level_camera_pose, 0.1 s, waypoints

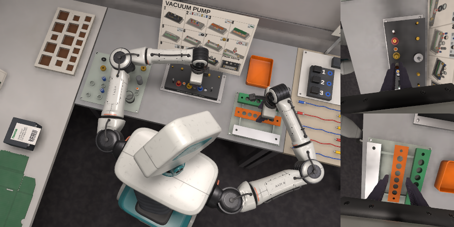R 400 1360 418, -1 100 0, 24 0 97, 55. L 108 1329 554, 0 100 0, 19 0 98, 11. Base. Camera 2267, 0 96 29, 100 1 0
R600840354499600500524500597055 L527832389500600500519500598011 B500500500

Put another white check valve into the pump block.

R600840354500600500523500597055 L527834389500600500519500598000
